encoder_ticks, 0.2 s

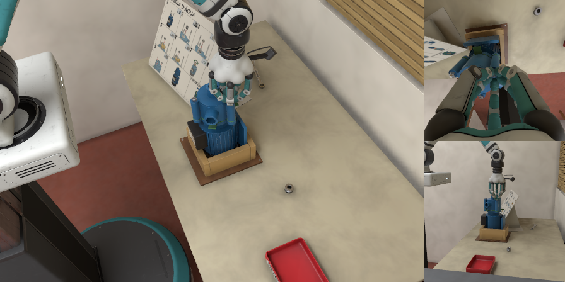R joints 2 30 111 6 42 145, 549 5 284, -4 7 -100, -87 -49 0, 10, tips 0 -13 147, 12 -4 147, 8 10 147, -8 11 147, -12 -4 147. Torso joints 808. Base. Camera 305 -639 973, 17 60 -78, 93 -36 -8
2065,2386,3307,2113,2525,3693,10,0,-13,147,12,-4,147,8,10,147,-8,11,147,-12,-4,147,808,0,0,2048

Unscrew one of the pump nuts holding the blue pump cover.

2064,2385,3308,2111,2524,3933,9,0,-12,147,11,-3,146,7,9,146,-8,10,146,-11,-3,146,808,0,0,2048
